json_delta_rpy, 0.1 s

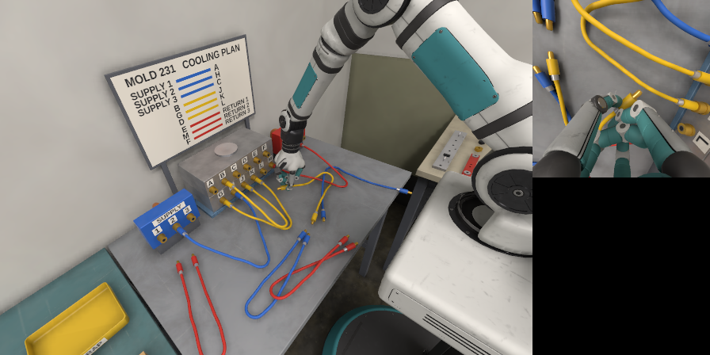R 587 -57 73, 2 13 -99, 79 -61 -6, 14, tips 0 -11 147, -15 4 119, 10 14 150, -6 15 148, 21 7 91. Base. Camera 140 459 678, 57 -53 -63, -73 -68 -9

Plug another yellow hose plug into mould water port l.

{"arm": {"position": {"x": 4.5, "y": -2.3, "z": 0.6}, "rotation": {"roll": 0.3, "pitch": 0.5, "yaw": -6.1}, "grip": 0.00}}
